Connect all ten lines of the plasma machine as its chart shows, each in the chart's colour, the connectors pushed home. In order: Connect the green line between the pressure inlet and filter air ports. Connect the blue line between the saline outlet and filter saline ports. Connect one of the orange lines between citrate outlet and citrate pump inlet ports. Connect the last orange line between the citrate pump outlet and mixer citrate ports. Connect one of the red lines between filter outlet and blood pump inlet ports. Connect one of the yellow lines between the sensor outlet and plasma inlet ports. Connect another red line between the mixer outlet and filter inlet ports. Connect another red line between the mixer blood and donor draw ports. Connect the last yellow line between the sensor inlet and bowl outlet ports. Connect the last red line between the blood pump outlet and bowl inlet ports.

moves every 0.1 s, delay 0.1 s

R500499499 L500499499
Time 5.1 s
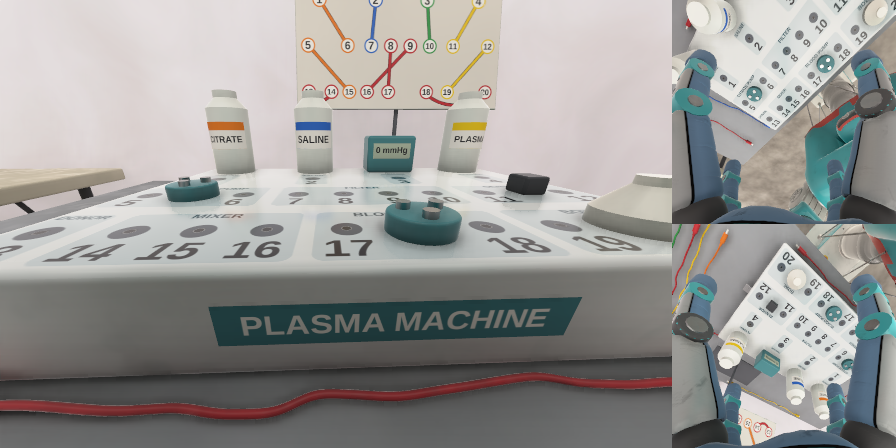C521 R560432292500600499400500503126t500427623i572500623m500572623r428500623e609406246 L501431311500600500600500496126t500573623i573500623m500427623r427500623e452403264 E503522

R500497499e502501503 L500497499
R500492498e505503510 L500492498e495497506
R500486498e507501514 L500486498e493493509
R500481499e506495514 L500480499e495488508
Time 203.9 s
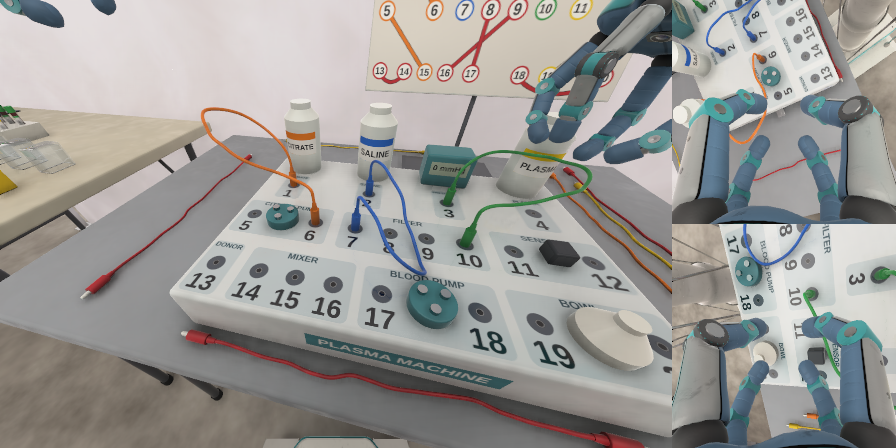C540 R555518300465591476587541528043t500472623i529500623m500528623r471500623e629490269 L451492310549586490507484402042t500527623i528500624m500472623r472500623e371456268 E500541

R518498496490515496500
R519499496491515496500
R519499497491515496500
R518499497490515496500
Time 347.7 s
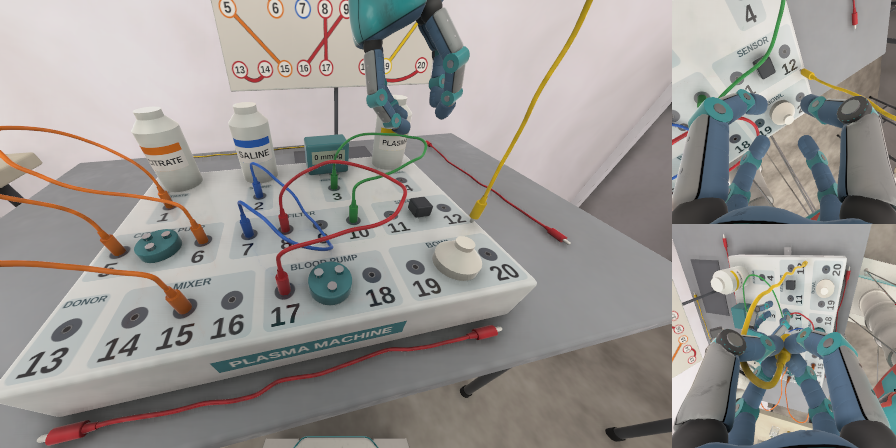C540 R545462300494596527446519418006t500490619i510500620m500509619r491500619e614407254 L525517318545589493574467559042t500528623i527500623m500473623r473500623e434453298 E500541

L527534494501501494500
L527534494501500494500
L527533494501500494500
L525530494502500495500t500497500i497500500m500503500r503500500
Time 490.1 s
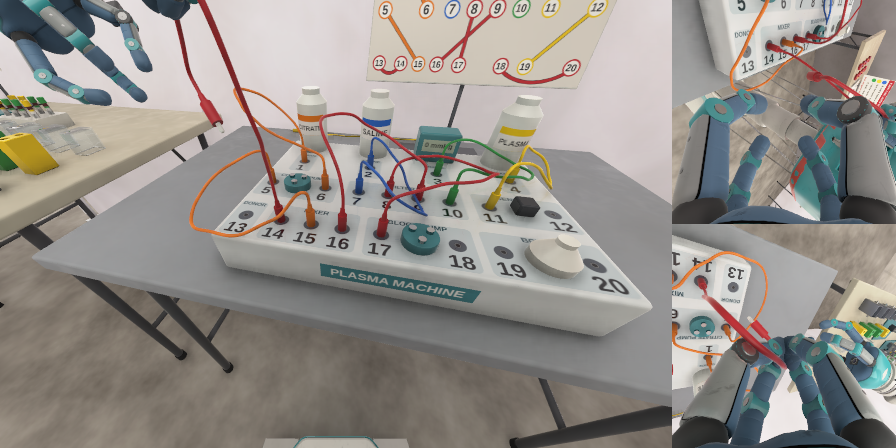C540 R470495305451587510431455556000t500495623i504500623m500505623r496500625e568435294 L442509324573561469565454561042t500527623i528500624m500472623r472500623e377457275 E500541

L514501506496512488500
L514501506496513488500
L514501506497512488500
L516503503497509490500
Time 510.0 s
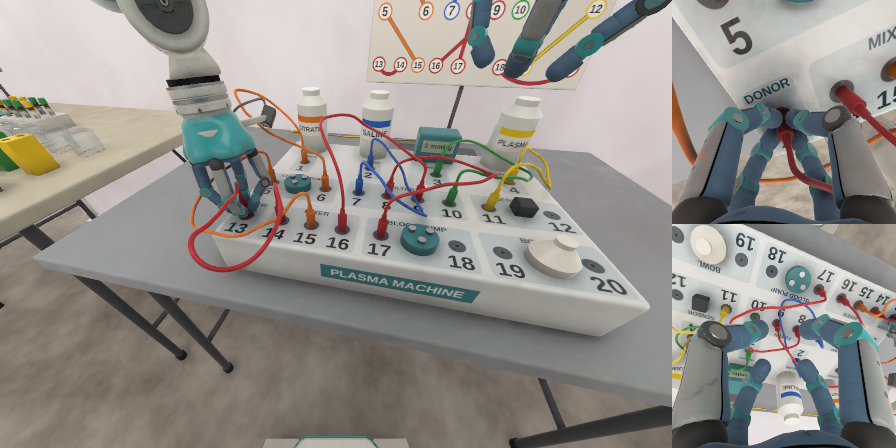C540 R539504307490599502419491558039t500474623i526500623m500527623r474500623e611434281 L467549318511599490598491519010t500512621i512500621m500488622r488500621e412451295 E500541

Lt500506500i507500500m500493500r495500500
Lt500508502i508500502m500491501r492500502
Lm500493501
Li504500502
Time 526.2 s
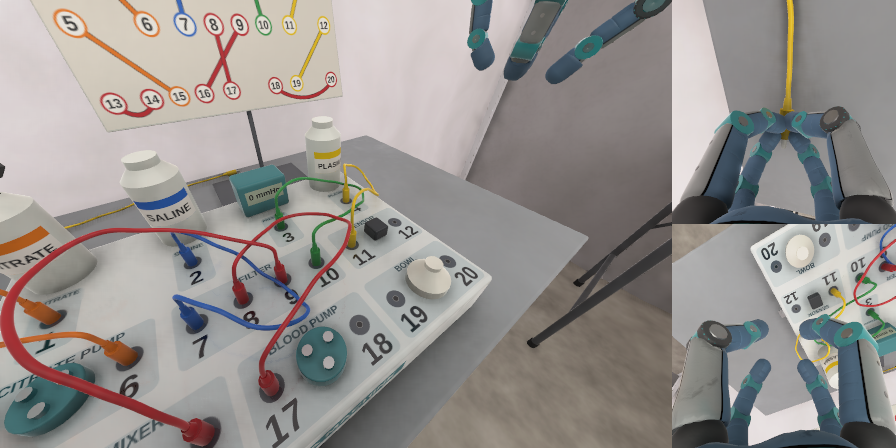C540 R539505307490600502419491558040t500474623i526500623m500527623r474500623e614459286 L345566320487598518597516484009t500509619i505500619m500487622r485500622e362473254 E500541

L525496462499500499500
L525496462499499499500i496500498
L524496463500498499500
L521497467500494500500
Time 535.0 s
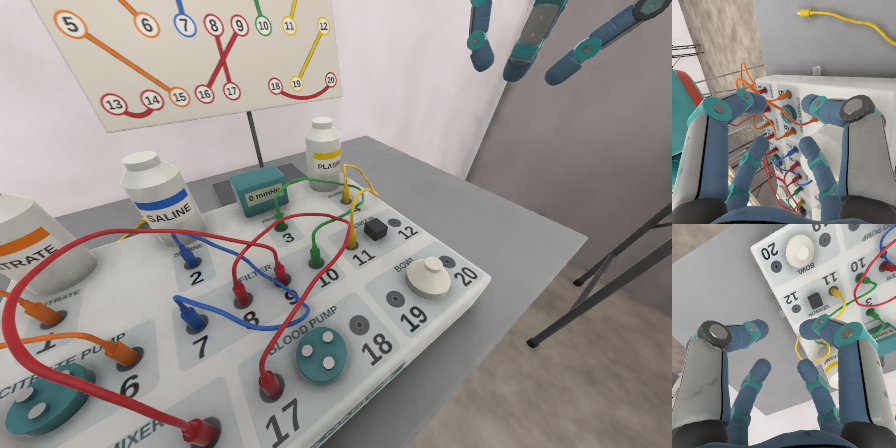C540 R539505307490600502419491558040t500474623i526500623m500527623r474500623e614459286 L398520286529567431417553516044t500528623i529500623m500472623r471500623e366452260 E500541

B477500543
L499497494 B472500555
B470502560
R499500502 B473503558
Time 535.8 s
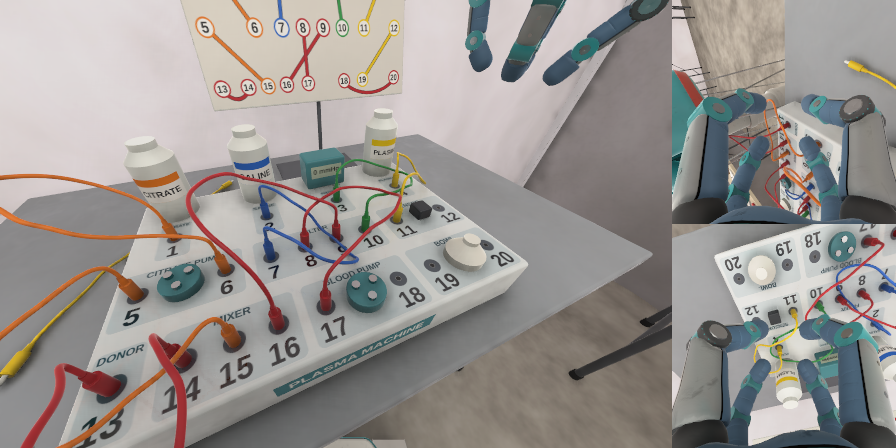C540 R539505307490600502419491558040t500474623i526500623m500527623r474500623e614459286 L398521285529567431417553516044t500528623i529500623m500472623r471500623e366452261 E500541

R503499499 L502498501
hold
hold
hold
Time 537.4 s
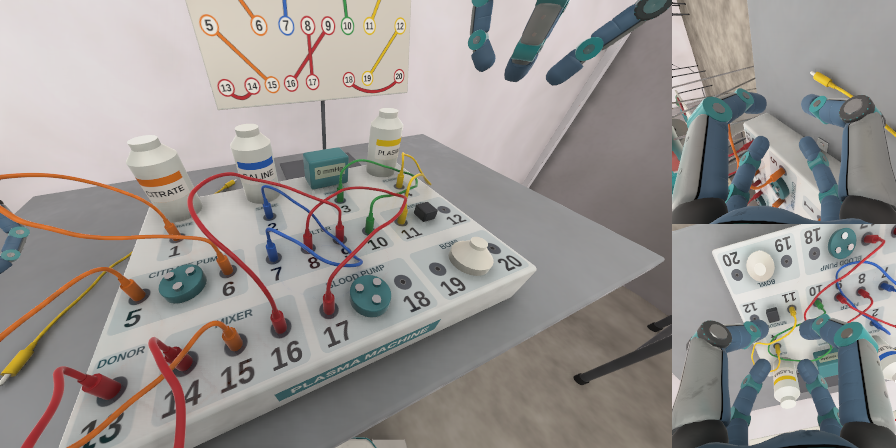C540 R539505307490600502419491558040t500474623i526500623m500527623r474500623e614458286 L399549285529567431417553516044t500528623i529500623m500472623r471500623e369466267 E500541

L501537498
L501526499
L501516499
L500507498
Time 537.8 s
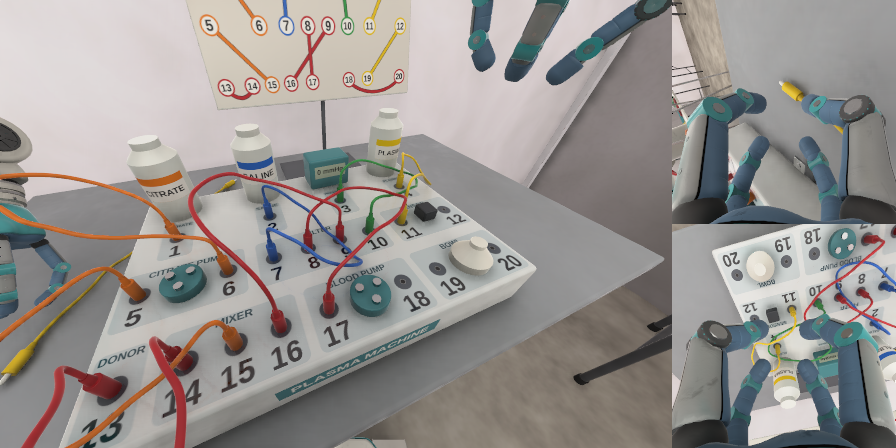C540 R539505307490600502419491558040t500474623i526500623m500527623r474500623e614459286 L399564285529567431417553516044t500528623i529500623m500472623r471500623e373477270 E500541

hold
hold
L500498500
hold
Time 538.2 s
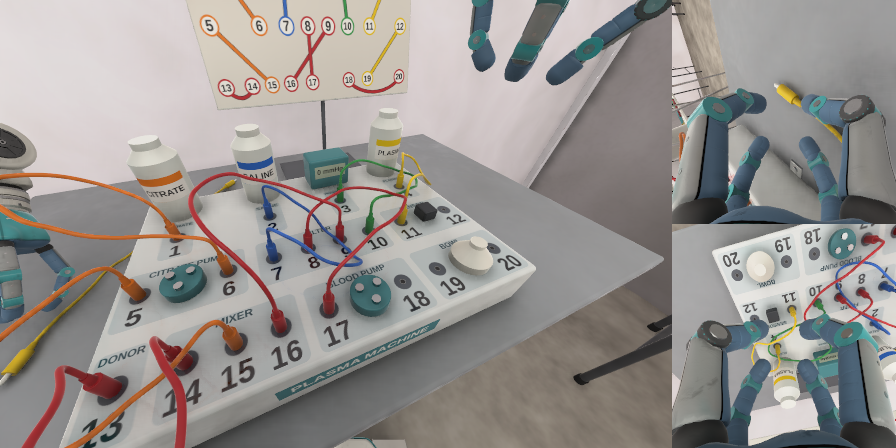C540 R539505307490600502419491558040t500474623i526500623m500527623r474500623e614459286 L399566285529567431417553516044t500528623i529500623m500472623r471500623e373479271 E500541

hold
L503501493501505500500t500496500i495500500m500505500r504500500
L506504487501509501500e502497503
L509506481501513501500t500496500m500504500r504500500e503497504
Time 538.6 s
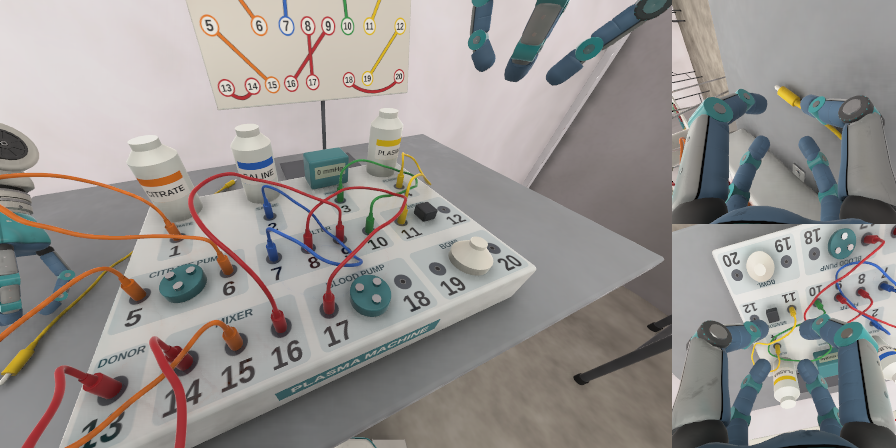C540 R539505307490600502419491558040t500474623i526500623m500527623r474500623e614458286 L400566283525567431417552521040t500527623i527500623m500473623r472500623e374478271 E500541

L510508478501515501500t500497499i495500498m500505498r505500498e504501505
L507511482501511501500t500491497i486500494m500514495r514500495e504504504
L504512488500506500500t500498500i495500499m500505499r504500499
L502510493500503500500t500492497i488500495m500511495r511500496
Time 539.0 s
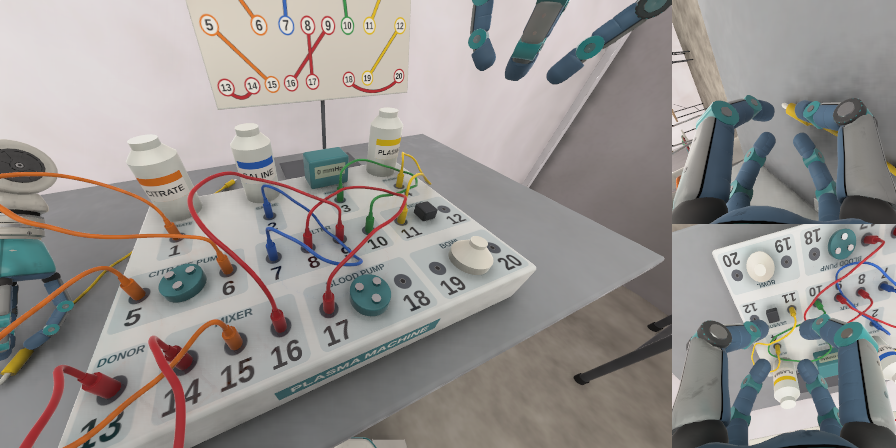C540 R539505307490600502419491558040t500474623i526500623m500527623r474500623e614458286 L403571275511569428422551536024t500520621i517500620m500483621r482500620e375478273 E500541

L500507497t500505502i508500503m500492503r494500503
L500503498m500492503
Lr491500504
Lt500500502i499500502m500501502r500500502
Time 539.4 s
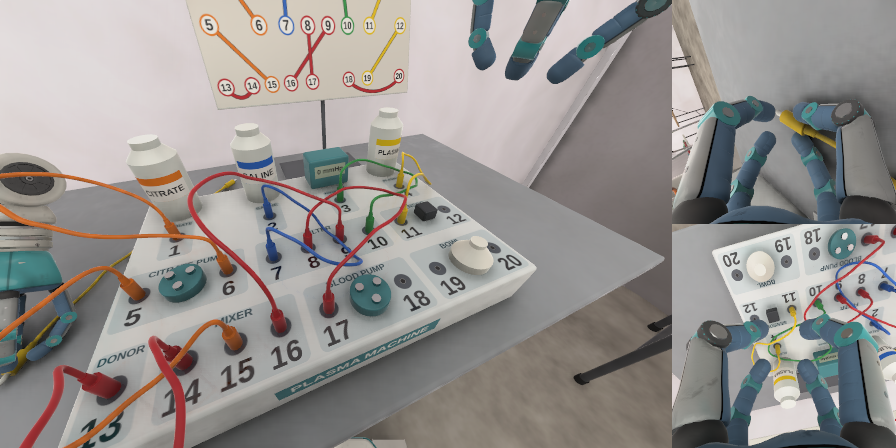C540 R539505307490600502419491558040t500474623i526500623m500527623r474500623e614458286 L403573274510569428422551537028t500520622i521500622m500479622r481500622e376480273 E500541

L500500499t500498502r502500502
Li495500500m500505500r503500501
Lt500496500i494500499m500506499r504500500
Lt500497500i494500499m500506499r505500500
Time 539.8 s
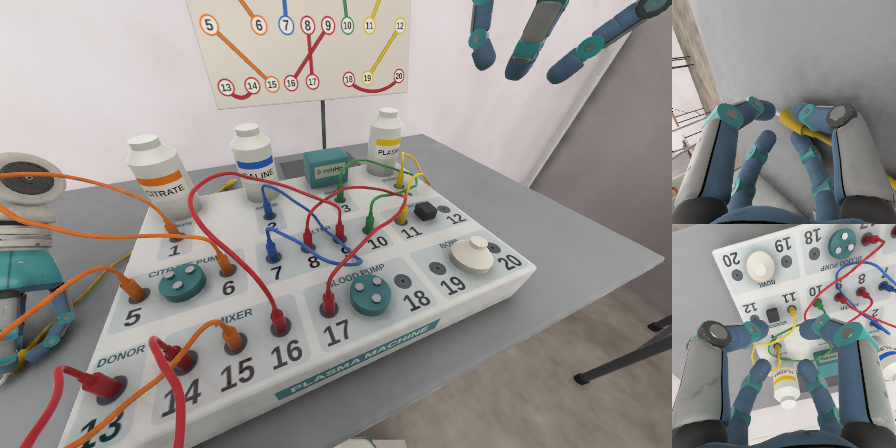C540 R539505307490600502419491558040t500474623i526500623m500527623r474500623e614458286 L403573274510569428422550537023t500517623i519500623m500481624r483500623e376480273 E500541

Lt500501500i495500500m500506500r499500500
Li496500500m500505500r499500500
Li495500500m500505500
Li495500500m500505500
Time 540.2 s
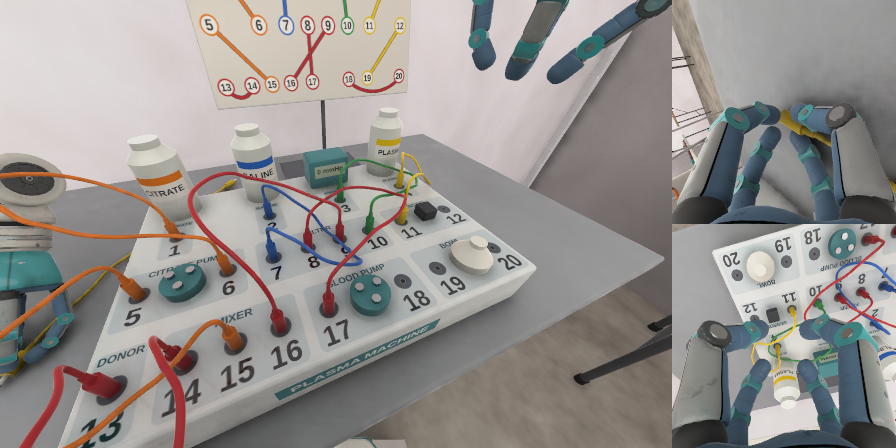C540 R539505307490600502419491558040t500474623i526500623m500527623r474500623e614458286 L403574274510569428422550537016t500517623i513500623m500488623r484500623e376480273 E500541

Li495500500m500505500
Li495500500m500505500
Li495500500m500506500
Li494500499
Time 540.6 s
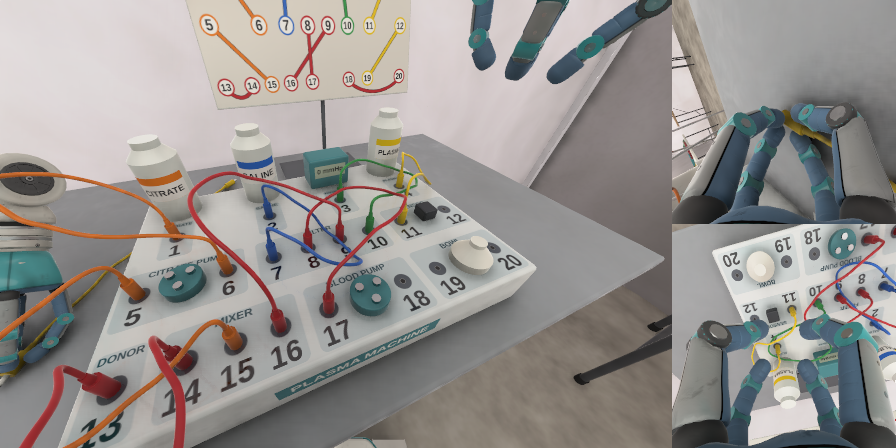C540 R539505307490600502419491558040t500474623i526500623m500527623r474500623e614458286 L403574274510569428422551537012t500517623i508500624m500492624r483500623e376480273 E500541

Lt500494497i489500493m500511493r511500495
Lt500486493i479500484m500521483r521500488
Lt500481489i473500477m500528476r527500482
Lt500487493i481500486m500519485r517500490
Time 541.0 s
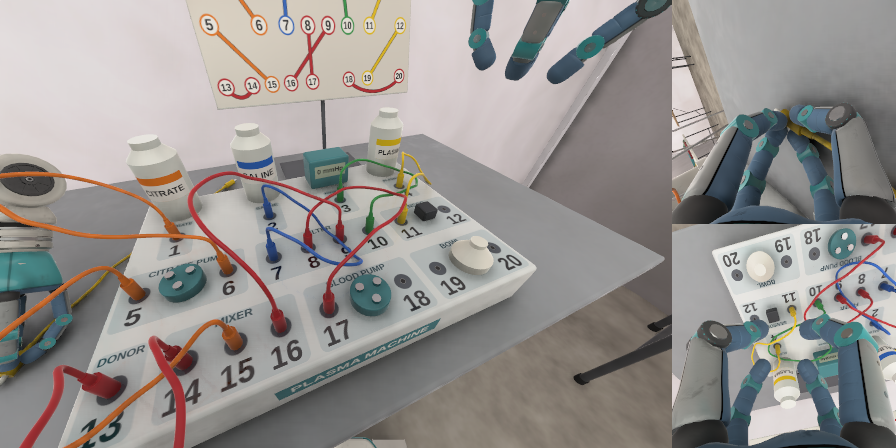C540 R539505307490600502419491558040t500474623i526500623m500527623r474500623e614458286 L403574274510569428422551537007t500515622i506500622m500496622r487500622e376480273 E500541

Li481500487m500518487r516500491
Lt500488494m500517488
hold
hold
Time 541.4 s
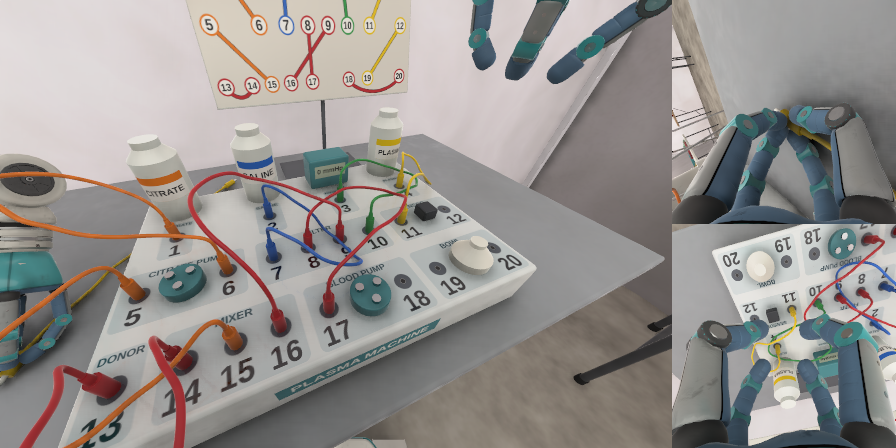C540 R539505307490600502419491558040t500474623i526500623m500527623r474500623e614458286 L403574274510568428422551537006t500515622i506500622m500496622r487500621e376480273 E500541

R501499500499503500500t500499500i501500500m500501500r499500500 L500491499
R502500502499506499500 L500482499
R504501504498510499500 L500467500501500499500
R505502506496514499500i501500500r499500500 L500455501501501499500
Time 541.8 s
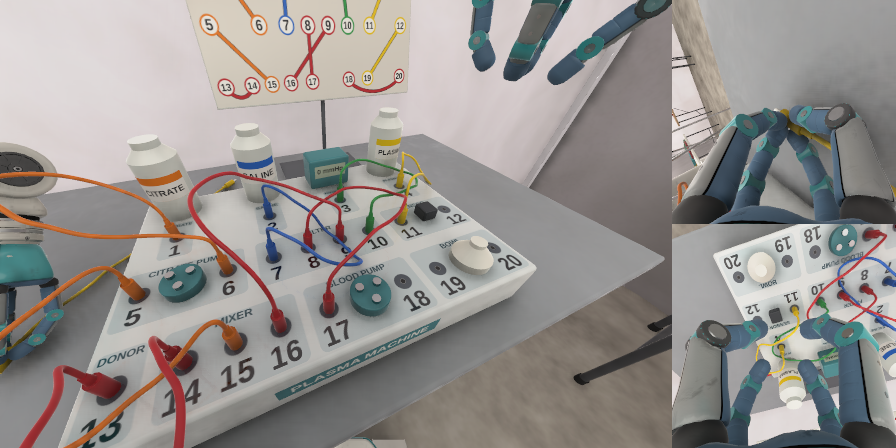C540 R540505308491600501423492563041t500473623i527500623m500527623r473500623e614458286 L403569274510569428422551537006t500515622i506500622m500496622r487500621e375478272 E500541

R506502506495516498500 L499448504502502498500t500487493r515501492
R505503507496517498500 L499446507502503497500
R505502507496518498500 L498446511503504497500
R506502507495517498500 L498447514504505497500r516501491
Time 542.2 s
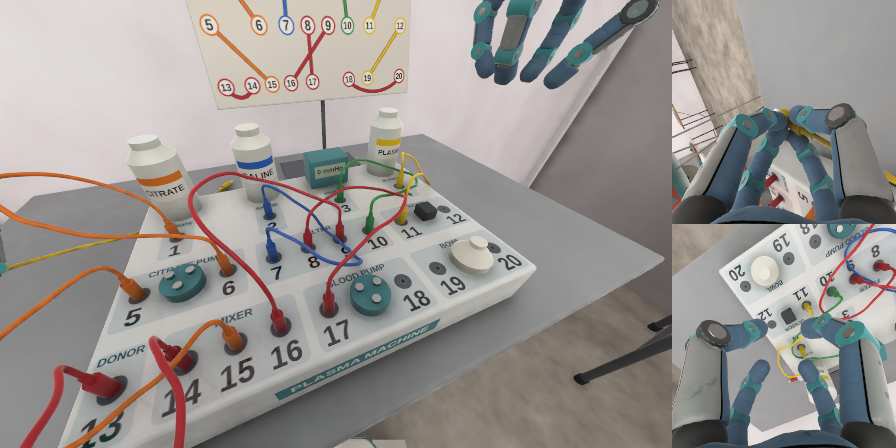C540 R542507311494600496441499581041t500473623i528500623m500528623r472500623e613459287 L403546277510571430425552542006t500515622i506500622m500496622r487500622e369464267 E500541

R507503508495517498500 L498447517504505496500r516501491
R507503509496517498500 L498448518505506495500r515501491e499475492
R507502509496517499500 L497449520506507494500r515502492
R507502508496517499500 L498449520506508494500r515502492
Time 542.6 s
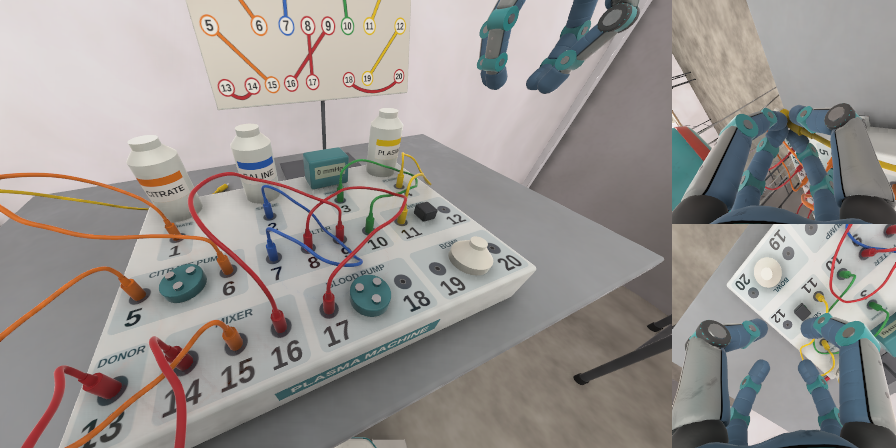C540 R545509315495599490464507593041t500473623i528500623m500528623r472500623e613460287 L402524285509576435433553552006t500515622i506500622m500496622r487500622e368452262 E500541

R507503509496518498500 L497449519507508493500r515502492
R507503509496517498500 L497449517509509492500r515502492
R507502509495517498500 L497451514510510492500r515502492
R507502508495517498500 L499453511510511492500r515502492
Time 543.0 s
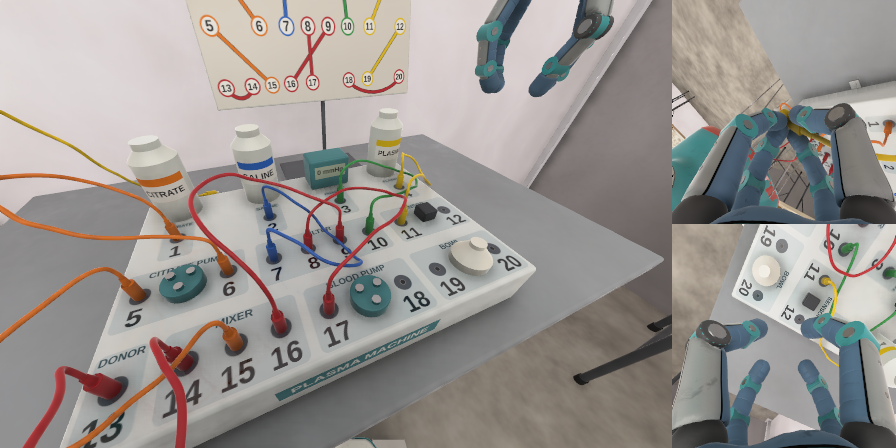C540 R548511319495599485490515598041t500473623i528500623m500528623r472500623e612461287 L401502293509582444447552567006t500515622i506500622m500496622r487500622e367444258 E500541

R506502509496517498500 L499455508510512491500r515502492
R506503509496517498500 L500456504510512491500i480500486m500519487r517502491
R507503508496517498500 L501457501510511491500i481500487m500518488r515502492
R508502508496517498500 L503457500510512491500r515502492e500487488
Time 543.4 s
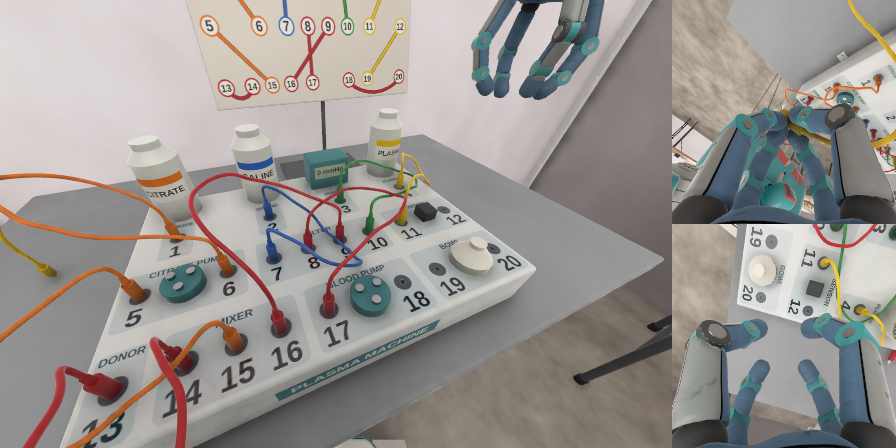C540 R551512323493598479516522596041t500473623i528500623m500528623r472500623e611462288 L400483296512589456466546582006t500515622i506500622m500496622r487500622e367439254 E500541

R508502509495517499500 L507457500511512490500r515502491
R507503509495517499500 L511457501510511490500r515503491
R507503508496517498500e499499502 L514457503510511491500r515503491
R507502509496517498500 L518457504511512491500r515503492
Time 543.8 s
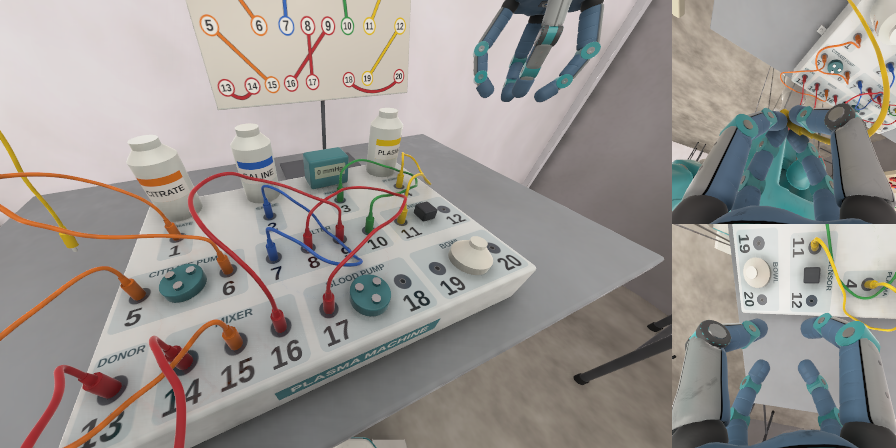C540 R554514327489596474541528587041t500473623i528500623m500528623r472500623e611463289 L404464297518593468488535593006t500515622i506500622m500496622r487500622e367434250 E500541

R507502509496517498500 L523457504511512491500r515503492
R507503508496517498500 L527458505510511491500r515503492
R507503509496517498500 L531463507510511491500r515503492
R507503509495517498500 L534470508510512490500r515503491
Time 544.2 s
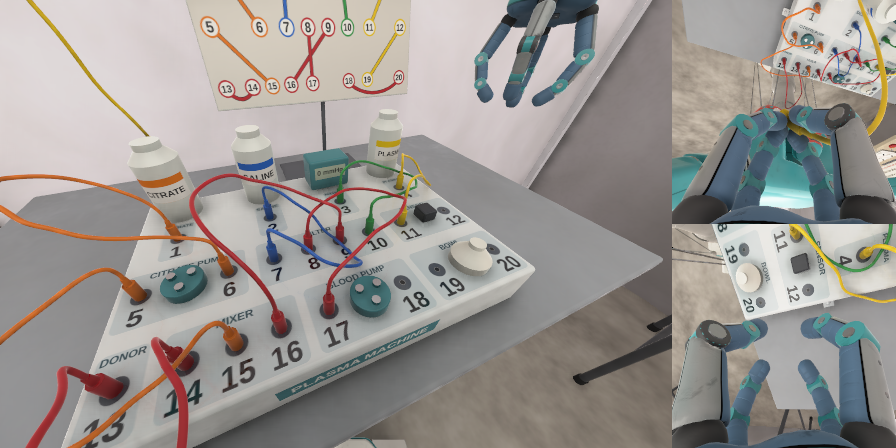C540 R557516331485595471563531571041t500473623i528500623m500528623r472500623e610463289 L415446300526594479509519598006t500515622i506500622m500496622r487500622e371429253 E500541

R507502508495518498500 L538481509511512490500r515503491
R507502508496517498500 L542491509511511491500r515503491
R507503508496517498500 L546497510510511491500t501487493r515503492e512496512
R507503508496517499500 L549499512510511490500r515503492
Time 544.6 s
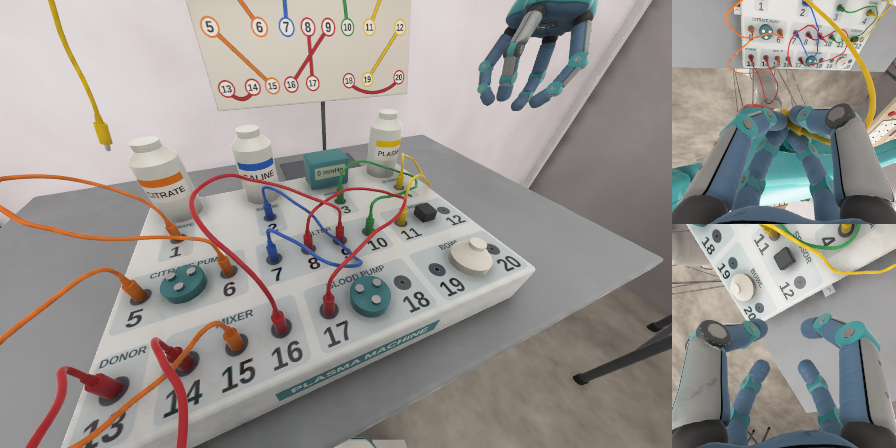C540 R560517335481593469580533549041t500473623i528500623m500528623r472500623e609465290 L433440305536593489528501596006t500515622i506500622m500496622r487500622e376426259 E500541

R507503509496517499500 L550499512511511490500t501486492i480500486m500519486r516503491
R507502509496517498500 L550499512511511491500t501486492r516504491
R507502508495517498500 L551499512510510492500t501487493i481500487m500518488r515504492
R508502508495517498500 L551499512509509492500t501487493r515504492
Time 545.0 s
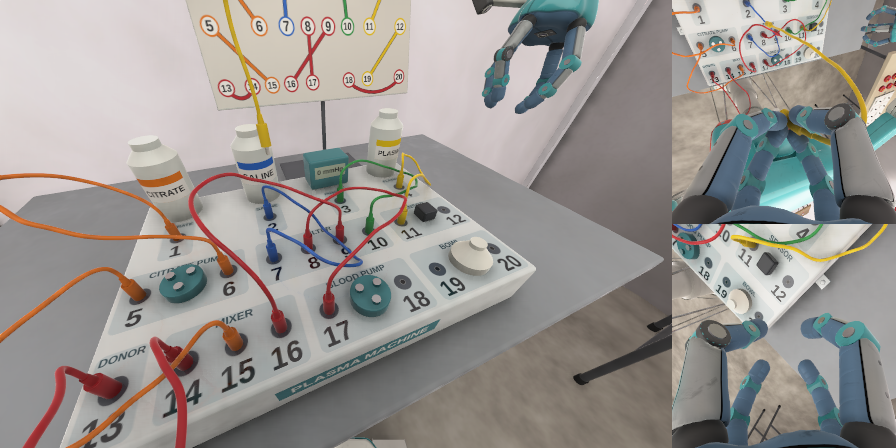C540 R563519340475591468591534524041t500473623i528500623m500528623r472500623e607466291 L455439311547588496543481588006t500515622i506500622m500496622r487500622e383425266 E500541

R507502508496517498500 L551499512508509492500t501487493r515504492e524500520
R506502507497515498500 L550500512507508493500t501486492i480500486m500519486r516504491e527498519
R505501505497511499500 L550499512506506494500t501487493i481500487m500518487r515504492
R503500503498508499500 L551499512506505495500t501487493r515504492
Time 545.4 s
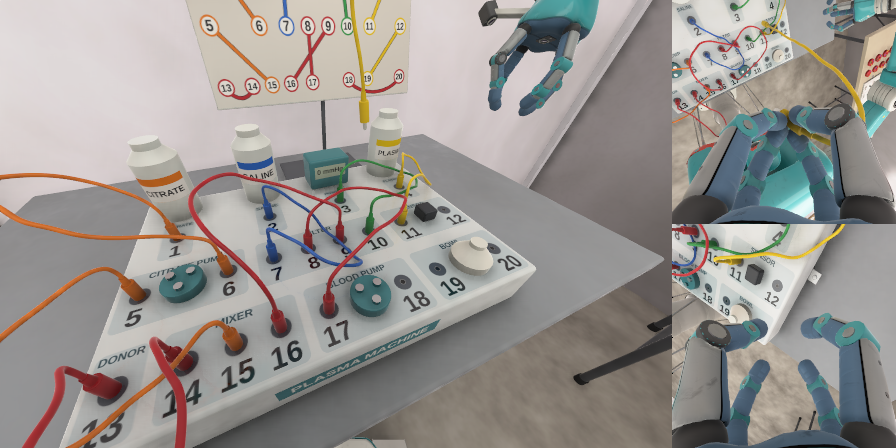C540 R565521343470590469595531499041t500473623i528500623m500528623r472500623e606467291 L478440317556583499551467579006t500515622i506500622m500496622r487500622e395424275 E500541

L551499512505505496500t501487493r515504492
R501499500500501500500 L550498512504504496500t501487493r515504492
L549498511503503497500t501487493r515504492
R500498499 L546499511503502498500t501487493r515504492
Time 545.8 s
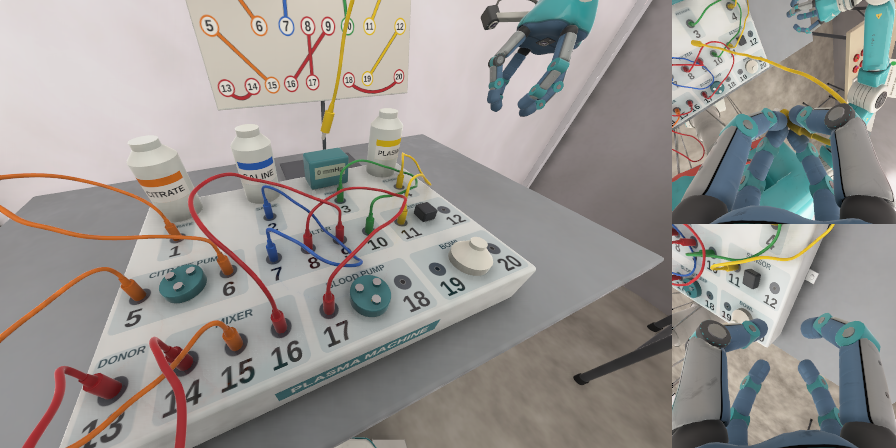C540 R566521344469590469595531494041t500473623i528500623m500528623r472500623e606467291 L500439323560580500554459573006t500515622i506500622m500496622r487500622e411424284 E500541

L542499510502501499500t501487493r515505492
L538498509t501487493r515505492
L534498508t501487492r514505492
L531499507t501487492r514505492
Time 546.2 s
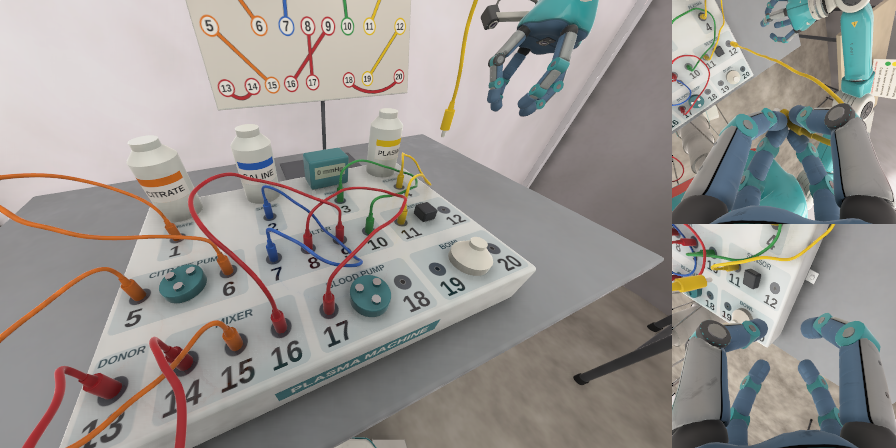C540 R566521344469590469595531494041t500473623i528500623m500528623r472500623e605467291 L518439328561579500555457571006t500515622i506500622m500496622r487500622e430424288 E500541

L526499505t501487492r514505492
L522498504t501487493r514505492
L518500503t501487493r514505492
L515505503t501487493r514505492
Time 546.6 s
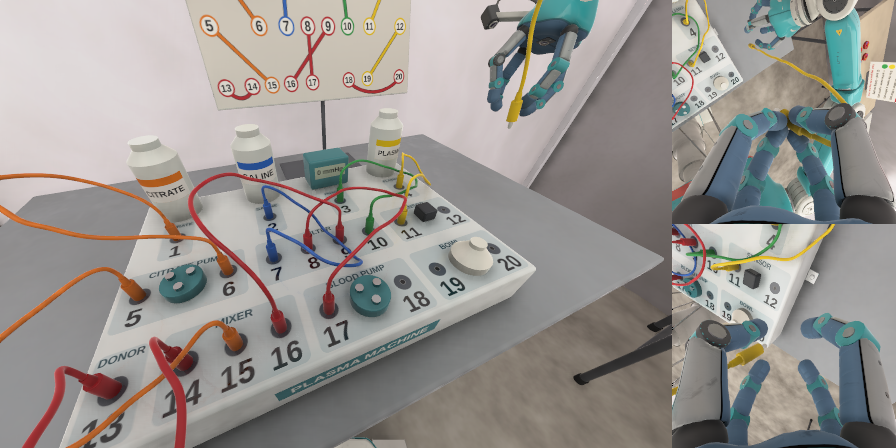C540 R566521344469590469595531494041t500473623i528500623m500528623r472500623e605467291 L529440331561579500555457571006t500515622i506500622m500496622r487500622e445425287 E500541

L510513502501500499500t501487493r514505492
L506522501t501487492r514505492
L502528500t501487492r514505492
L501529499t501487492r514505492
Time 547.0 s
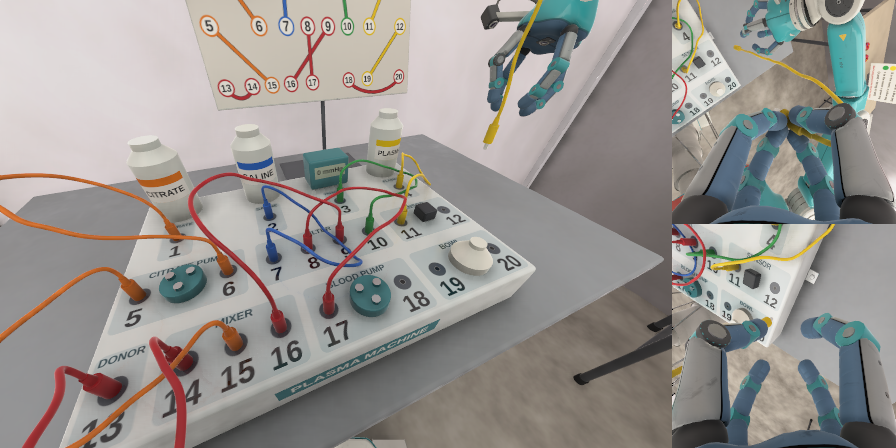C540 R566521344469590469595531494041t500473623i528500623m500528623r472500623e605467291 L534447332562579501555456571006t500515622i506500622m500496622r487500622e448428288 E500541

L500522498t501487493r514505492
L500513498t501487493r514505492
Lt501487493r514505492
L500500499t501487493r514505492
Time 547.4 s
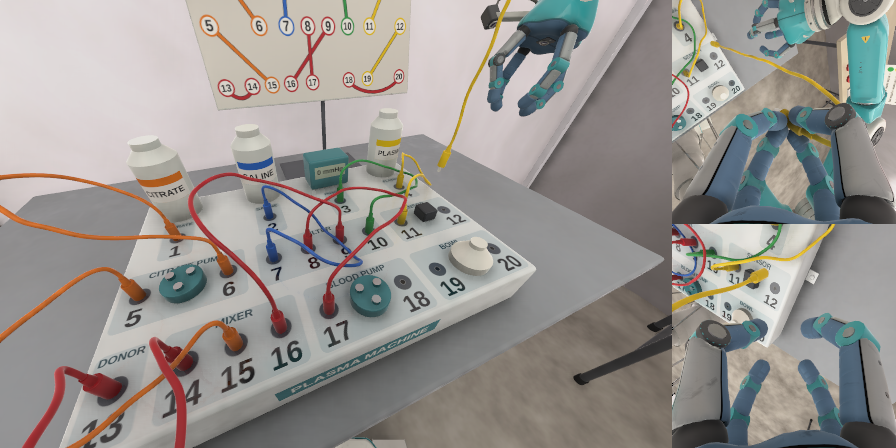C540 R566521344469590469595531494041t500473623i528500623m500528623r472500623e605467291 L534456332562579501555456571006t500515622i506500622m500496622r487500622e444433291 E500541

Lt501487492r514505492
Lt501487492r514505492
Lt501487492r514505492
Lt501487493r514505492
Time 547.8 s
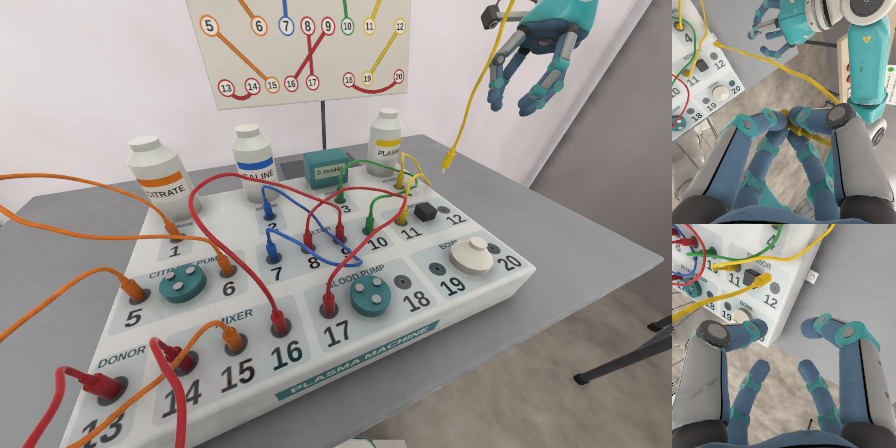C540 R566521344469590469595531494041t500473623i528500623m500528623r472500623e605467291 L534456333562579501555456571006t500515621i506500622m500496622r487500622e444433291 E500541

Lt501487493r514505492
Lt501487493r514505492
Lt501487493r514505492
Lt501487492r514505492
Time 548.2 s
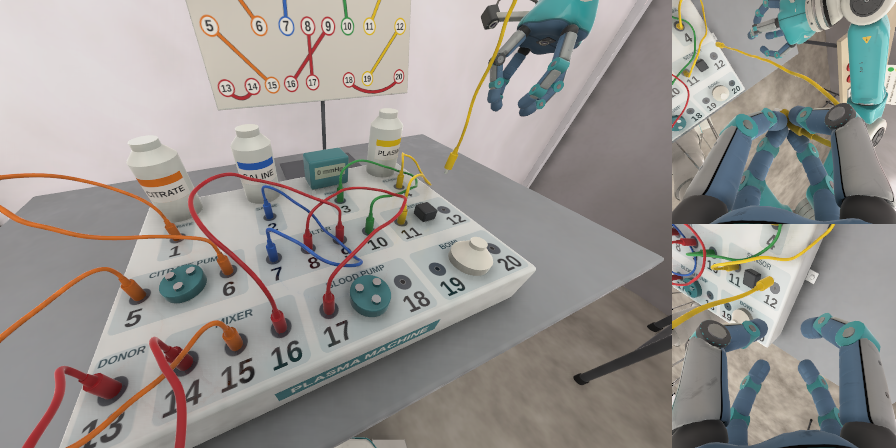C540 R566521344469590469595531494041t500473623i528500623m500528623r472500623e605467291 L534456333562579501555456571006t500515621i506500622m500496622r487500622e444433291 E500541

Lt501487492r514505492
Lt501487492r514505492
Lt501487493r514505492
Lt501487493r514505492
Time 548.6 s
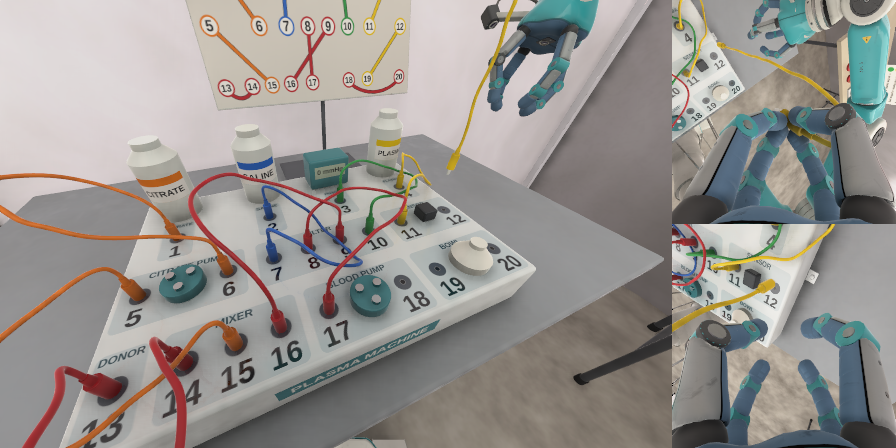C540 R566521344469590469595531494041t500473623i528500623m500528623r472500623e605467291 L534456333562579501555456571006t500515621i506500622m500496622r487500622e444433291 E500541

Lt501487493r514505492
Lt501487493r514505492
Lt501487492r514505492
Lt501487492r514505492
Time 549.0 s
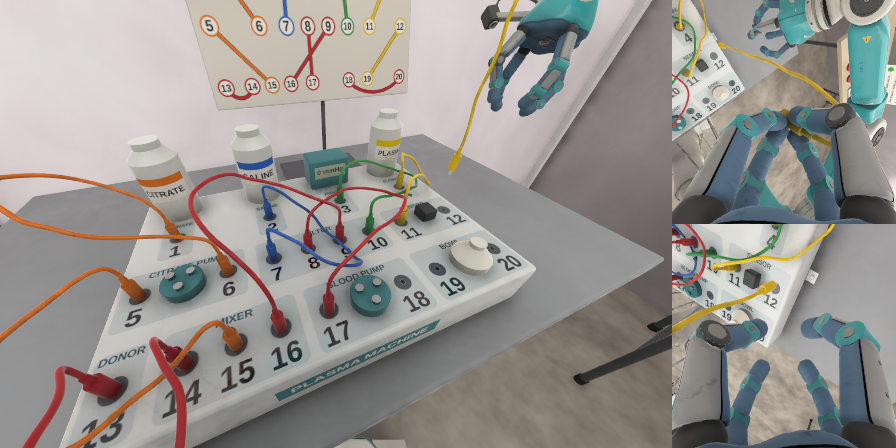C540 R566521344469590469595531494041t500473623i528500623m500528623r472500623e605467291 L534456332562579501555456571006t500515621i506500622m500496622r487500622e444433291 E500541

Lt501487492r514505492
Lt501487493r514505492
R500499499 Lt501487493r514505492
R498502498500503501500 Lt501487493r514505492
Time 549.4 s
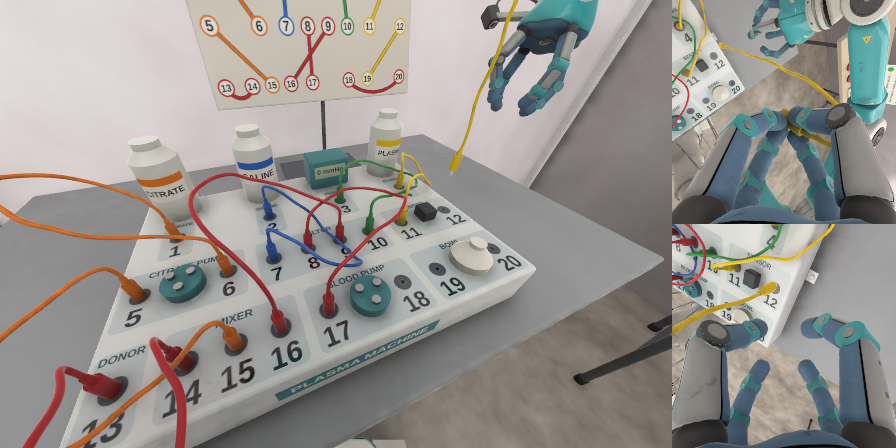C540 R566521344469590469595531494041t500473623i528500623m500528623r472500623e605467291 L534456333562579501555456571006t500515621i506500622m500496622r486500622e444433291 E500541

R495507497499506503500 Lt501487493r514505492
R492513495498510505500 Lt501487493r514505492
R488518494498514506500 Lt501487493r514505492
R487521493497516507500 Lt501487492r514506492
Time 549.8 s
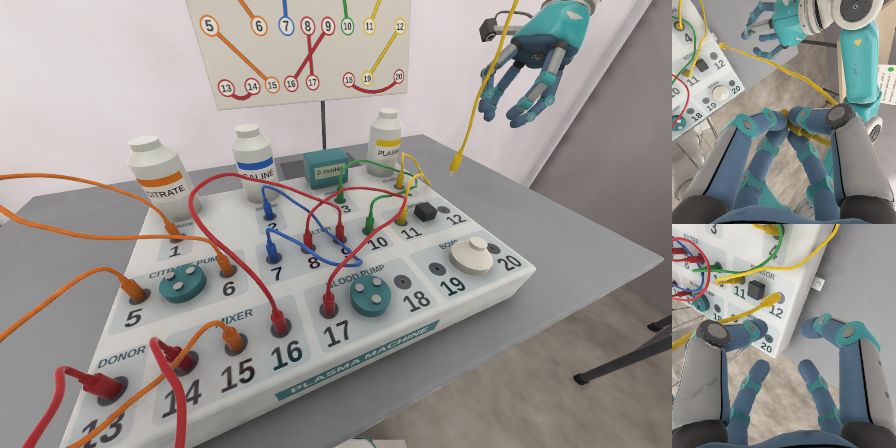C540 R563525343461587472592536482041t500473623i528500623m500528623r472500623e608470290 L534456333562579501555456571006t500515621i506500622m500496622r486500622e444433291 E500541

R487521493497516507500t500503500i497500500m500497500r503500500 Lt501487492r514506492
R487520493498513506500t500509497i487500496m500488496r513500496 Lt501487492r514506492
R486518493499510505500t500503500i498500500m500498500r502500500 Lt501487493r514506492
R487514493499507503500t500506498i492500497m500492497r508500497e504506497 Lt501487493r515505492
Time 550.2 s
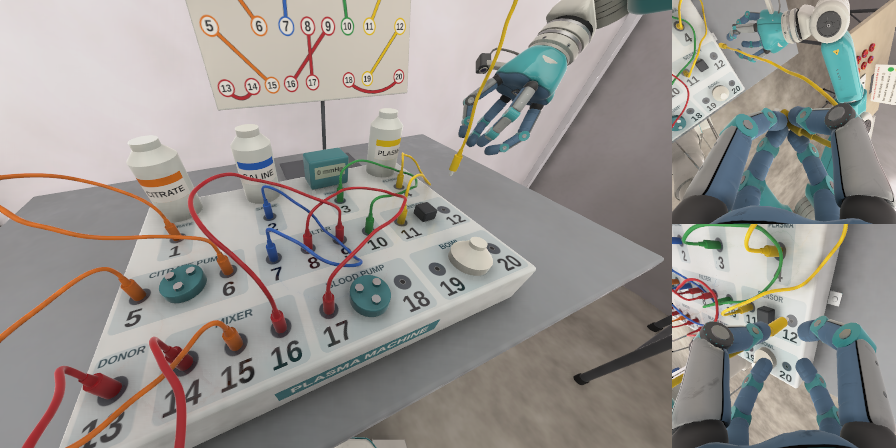C540 R557535340447582478582542462030t500478622i522500622m500522621r478500622e613477286 L534456333562579501555456571005t500514621i506500622m500496622r486500622e444433291 E500541

R488511494t500515493i480500490m500480490r520500490e500504499 Lt501487493r515505492
R490507496t500503499i495500499m500496499r504500499 Lt501487493r515505492
R492504496t500494503i507500504m500507504r493500504 Lt501487493r515505492
R494502497r486500507 Lt501487493r515505492
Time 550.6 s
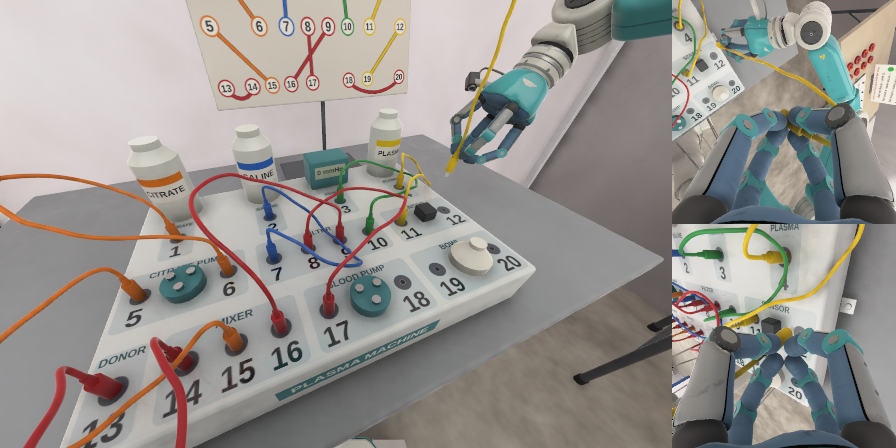C540 R552540339445581480579544458013t500486619i511500618m500512618r488500618e613480286 L534456332562579501555456571005t500514621i506500622m500496622r486500622e444433291 E500541

R496501497r491500504 Lt501487493r515505492
Ri504500501r496500501 Lt501487493r515506492
Lt501487493r515506492
Rm500501500 Lt501487493r515506492
